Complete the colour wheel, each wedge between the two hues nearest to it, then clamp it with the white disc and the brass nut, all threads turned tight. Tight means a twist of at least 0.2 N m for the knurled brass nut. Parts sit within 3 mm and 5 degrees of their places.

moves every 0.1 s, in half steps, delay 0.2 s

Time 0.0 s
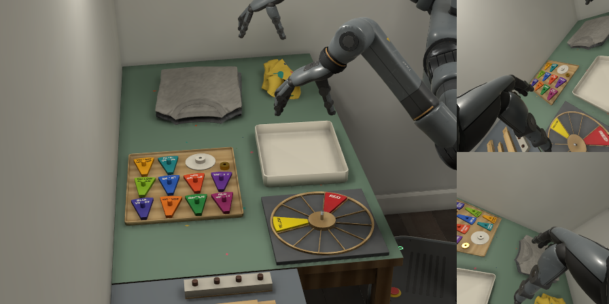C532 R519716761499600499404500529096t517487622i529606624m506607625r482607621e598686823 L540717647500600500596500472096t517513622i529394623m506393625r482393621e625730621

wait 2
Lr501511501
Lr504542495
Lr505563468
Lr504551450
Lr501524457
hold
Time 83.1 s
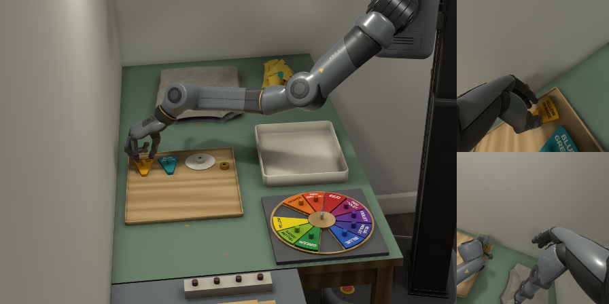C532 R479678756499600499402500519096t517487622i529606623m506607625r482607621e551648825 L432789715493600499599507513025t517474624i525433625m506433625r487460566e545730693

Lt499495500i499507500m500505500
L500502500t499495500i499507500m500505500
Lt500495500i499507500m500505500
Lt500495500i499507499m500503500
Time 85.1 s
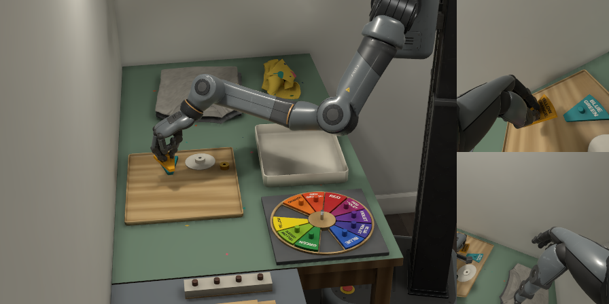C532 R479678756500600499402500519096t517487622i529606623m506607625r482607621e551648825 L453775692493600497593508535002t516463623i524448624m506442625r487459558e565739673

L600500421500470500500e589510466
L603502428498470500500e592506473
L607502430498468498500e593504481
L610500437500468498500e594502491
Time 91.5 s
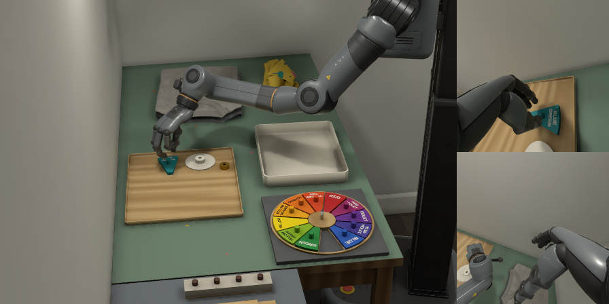C532 R479678756499600499402500519096t517487622i529606623m506607625r482607621e551648825 L449785716495600495572508569025t517474623i525432625m506432624r487460567e553738699

L502520502
L502526500
L500526500t500498500i500504499m500502500e498498496
L500520500t500496500i499506499m500504500
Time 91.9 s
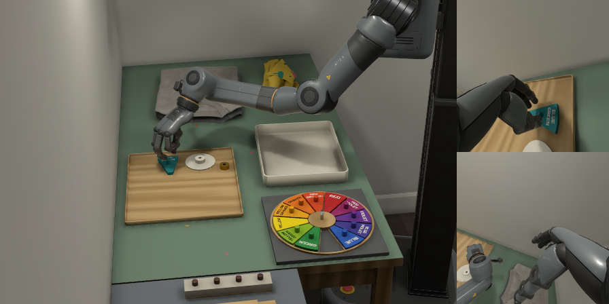C532 R479678756499600499402500519096t517487622i529606623m506607625r482607621e551648825 L449788717495600495572508569025t517474623i525432625m506432624r487460567e553738700

L500514498i500505500m500504500
Lt500497500i500503500m500505500
Lt500497500i500503500m500505500
Li500504500m500505500
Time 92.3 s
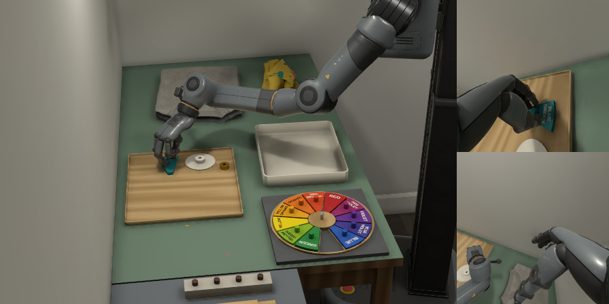C532 R479678756499600499402500519096t517487622i529606623m506607625r482607621e551648825 L449792717494600494572508569018t517471623i525437624m506436624r487460567e553737699

Lt500497500i500504500m500505500
Lt500497500i500504500m500505500
Lt500497500i500504500m500505500
Lt500497500i500504500m500505500
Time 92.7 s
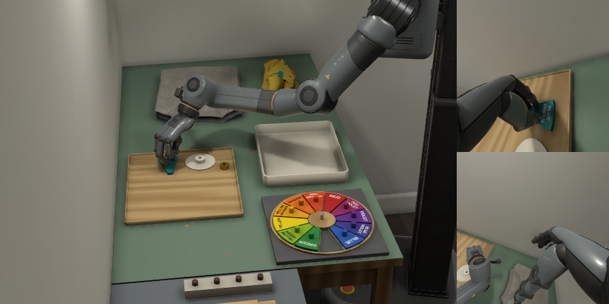C532 R479678756499600499402500519096t517487622i529606623m506607625r482607621e551648825 L449792717494600495572508569010t517468623i525441624m506441625r487460567e553737699

Lt499500500i500500499m500501500
L500496500t500494498i500502499m500502498r500500499
L500476500t501488496i500504498m500505497r500500497
L500454498500502500500t502485495i499506498m500507496
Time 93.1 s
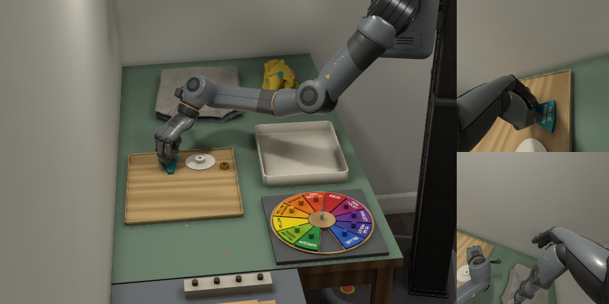C532 R479678756499600499402500519096t517487622i529606623m506607625r482607621e551648825 L449792717494600495572508569006t517467624i524444625m506445625r487460567e553737699

L502440482500516500500i499507498r500500497
L504440462500532500500r500500497
L510454447500544500500m500507497r500500497
L515470443500554500500r500500497
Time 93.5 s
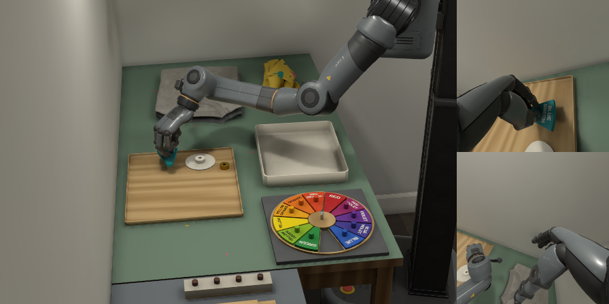C532 R479678756500600499402500519096t517487622i529606623m506607625r482607621e551648825 L449784716494600495576508565003t517465623i524444624m506445624r487460564e554738696

L518480448500556498500r500500497
L524484454500556498500
L531490461500558500500r500499498e542486414
L536494466500558500500
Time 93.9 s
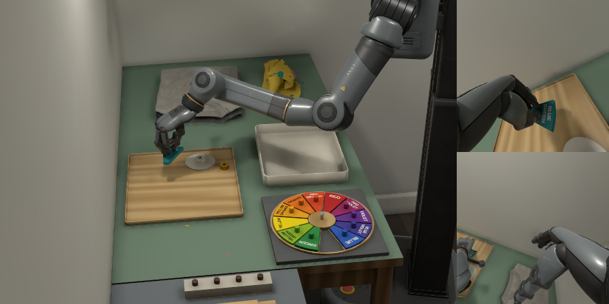C532 R479678756499600499402500519096t517487622i529606623m506607625r482607621e551648825 L452777705493600497592508538003t517465623i524445624m506445624r487460560e562740679

L542496469500558500500
L546498469502558500500r500499499
L552500472502558498500
L558502473500558498500
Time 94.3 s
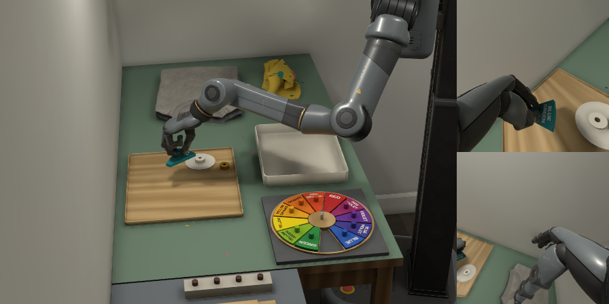C532 R479678756499600499402500519096t517487622i529606623m506607625r482607621e551647825 L459775697492600500599508491003t517465623i524445624m506445624r487459558e571737662

L562500473500558498500r500499499
L566500472500558498500
L570502468500556498500
L577504465500556498500e533456460
